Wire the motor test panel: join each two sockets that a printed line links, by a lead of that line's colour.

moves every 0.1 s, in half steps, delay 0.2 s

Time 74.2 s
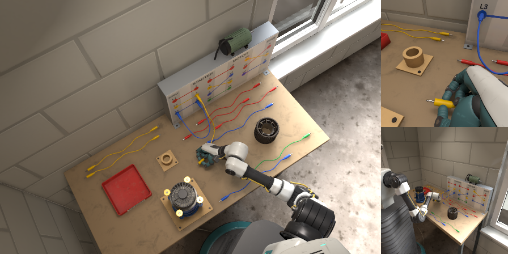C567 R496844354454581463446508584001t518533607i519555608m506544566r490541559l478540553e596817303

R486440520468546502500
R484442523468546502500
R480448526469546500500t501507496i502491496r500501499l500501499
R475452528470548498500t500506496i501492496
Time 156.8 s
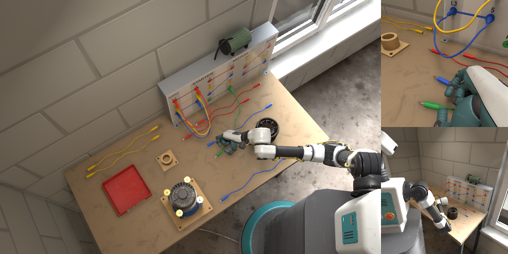C567 R521848369459584464434500575012t517528606i517566608m507544574r490541565l479540559e636815348

R487524487
R493518492
R497512496
hold
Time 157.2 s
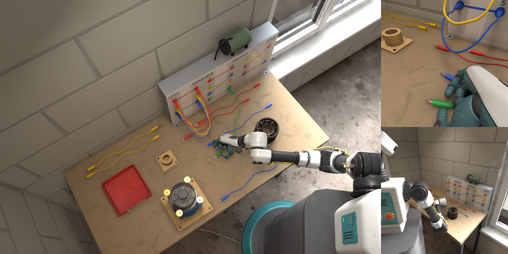C567 R518853366460584464434500575012t517528606i517566608m507544574r490541565l479540559e632818342

Rr500499501
hold
hold
Rr499500500
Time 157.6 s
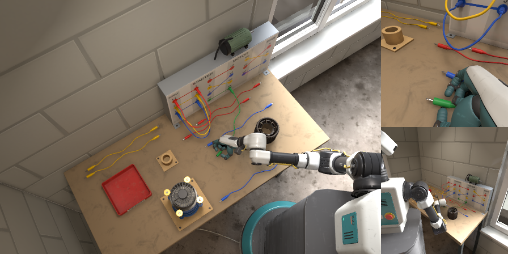C567 R518855366459584464434500575011t517528606i517565608m507544574r490540566l479540559e631818341

Rt500505500i500495500
hold
Ri500495500
Ri501495500
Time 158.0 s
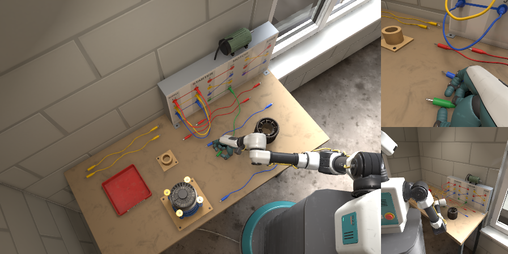C567 R518855366459584464434500575010t517529606i518565608m507544574r490540566l479540559e631818341

Rt500501500i501495500
Rt500502500i501495500
R501502498500500500500t500499500i500499500
Rt500504498i500495497m500500499r500501499l500500499
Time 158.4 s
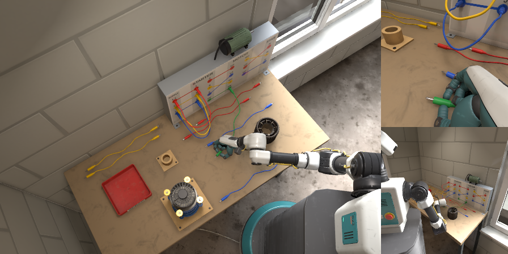C567 R518855366459584464434500575003t518533606i519558608m507544574r490540566l479540559e631818341

Rt501509496i502491495m500500497r501500497l500500497
Rt501512495i502489494
R502498496i502489494m500500497r500500497l501501498
R501490498t501512494m500500497r500500497l501501498
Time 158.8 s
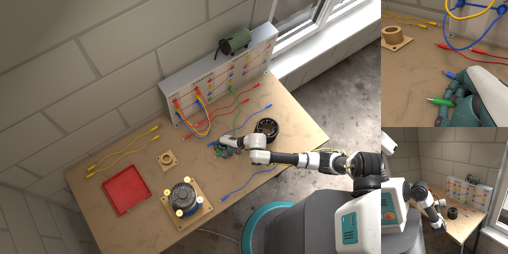C567 R518855366459584464434500575001t518534606i519556607m507544573r490540565l479540558e631818341

R502480501498504499500m500500497r500500497l501501498
R503466508494512499500t501508496i502493496m500500497r500500497l500500498
R505462516489522499500t500505498i501495498m500500497r500500497l500500498
R508464529483534498500m500500497l500500498
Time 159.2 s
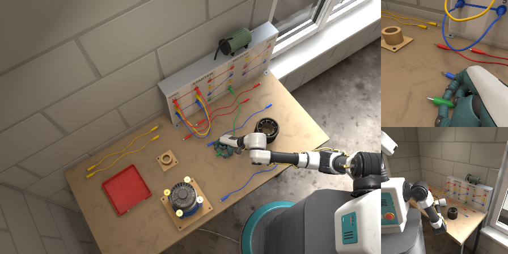C567 R518853366459584464434500575000t518535606i519555607m507544569r490540561l479541555e631818342

R511472537478544495500m500500497r500501498l500501498
R511476541476548495500
R512478544473552495500m500501498r500501498l500501499
R513482549474552498500
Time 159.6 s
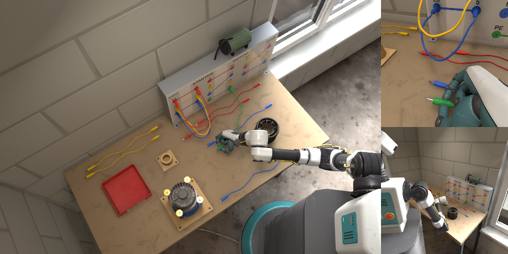C567 R519847371453581464452511587000t517534606i519556608m507544565r490540558l479541552e632817346

R512486555474554498500
R514490561475552501500i501494497r499502499
R514492565474554503500
R511494566476554504500
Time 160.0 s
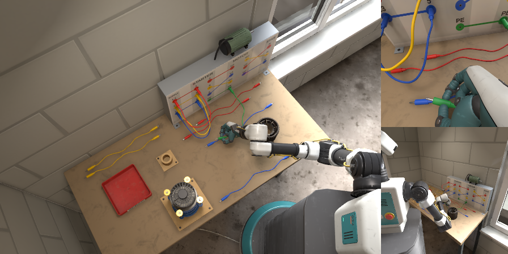C567 R521844382442575469487529595001t517534606i519556608m507545563r491541556l478542551e630814351

R508496564476554504500
R501496556479554503500
R495498549482554500500
R487498543485556499500
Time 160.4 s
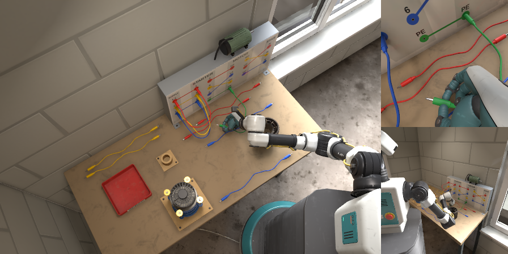C567 R523843396430569481521545587001t517534606i519556608m507545563r490543556l478542551e628810359

R483500538487556500500
R482502536487554500500
R481502538487550498500
R477504542490540497500
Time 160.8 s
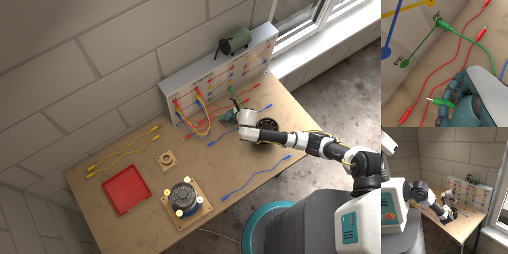C567 R521843407426568500551555566001t517534606i519556608m507545563r490543556l478542551e617809358

R475506541495528497500
R475506541497516496500
R478504534499508497500t501507497i501493496
R483502525501504498500t501505497i501494496
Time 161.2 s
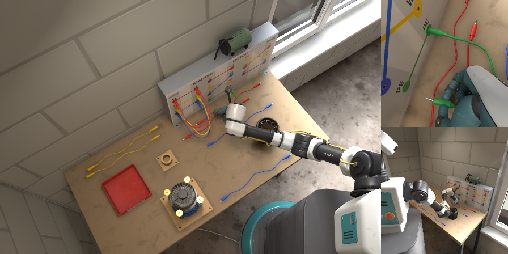C567 R516845416430569516568558545001t517534606i519556608m507545563r490543556l478542551e602806356

R491500513501502498500t501506497
R497498505t501505498
Ri501495497
hold
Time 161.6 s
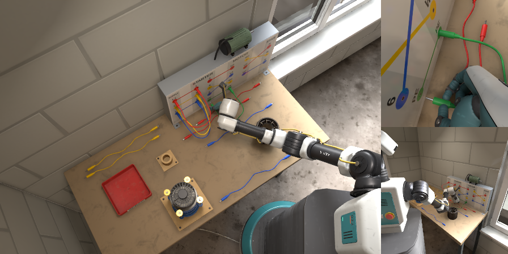C567 R513846422432571519571557542001t518534606i519556608m507545563r490543556l478542551e594802356

hold
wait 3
R504494497
hold
hold
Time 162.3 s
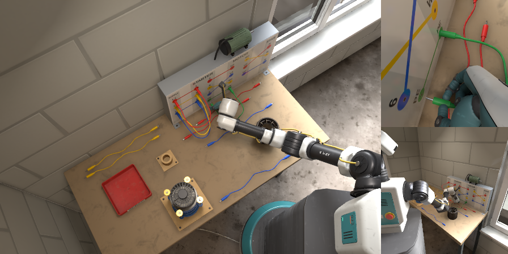C567 R513846422432571519571557542001t518534606i519556608m507545563r490543556l478542551e593802356

hold
R500494500500506500500
R499492502498512499500
R498492504498510499500
R497494505
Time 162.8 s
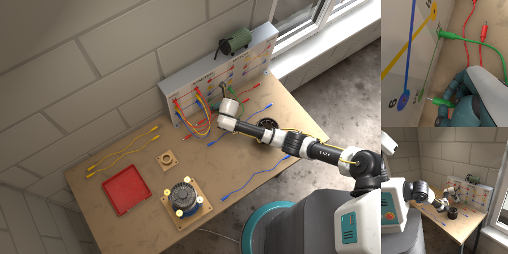C567 R513846423432571520571557541001t518534606i519556608m507545563r490543556l478542551e593802356

R496494507
R498494508
R501492507
R502490505
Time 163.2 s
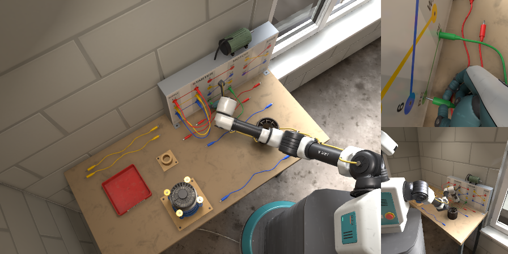C567 R512846424433571522573557537001t518534606i519556608m507545563r490543556l478542551e590800356

hold
Rt500506497i501494496
Rt500507497i501493496
Rt501508496i502492496
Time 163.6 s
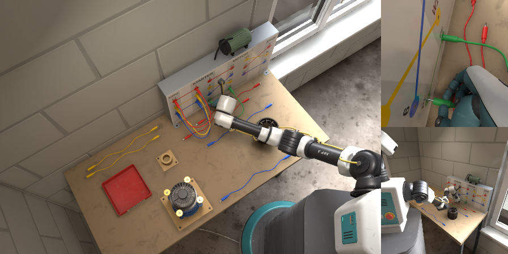C567 R512845425433571522573557537001t517534606i519556608m507545563r490543556l478542551e589799356

Rt501509496i502491495
R500496500t502516491i503484490m500500501r500500501
R496496503500504500500t504525483i505477482l500499501
R495496506t505527480i506475479
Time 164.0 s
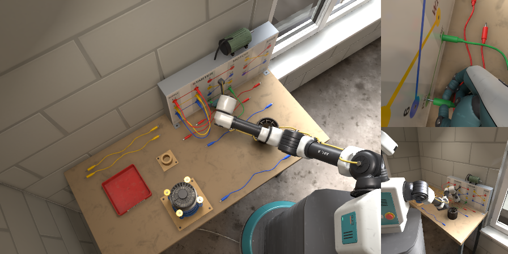C567 R512845426433571522573557537001t517534606i520556608m507545563r490543556l478542551e589799356

R493494510t505528480i506474478m500500499r500501499l500500499
R493494514
R494494517
R493492519i507473477
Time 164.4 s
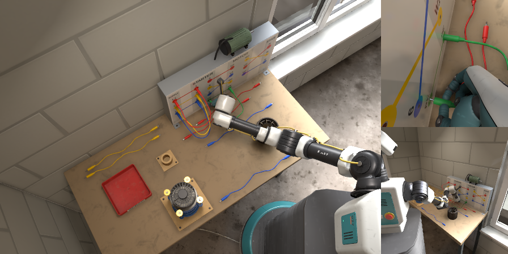C567 R511845426434571523574557536000t517535606i519556608m507545564r490543557l478541552e587797356

R492492521
R493494514
hold
R497494510
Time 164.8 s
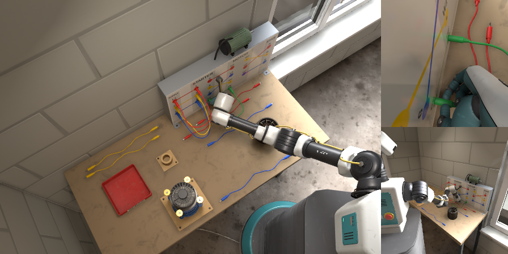C567 R510845428434572523574557535000t515536606i518556608m507545563r490543556l478542551e584795357

R500496504
R502498501
hold
hold
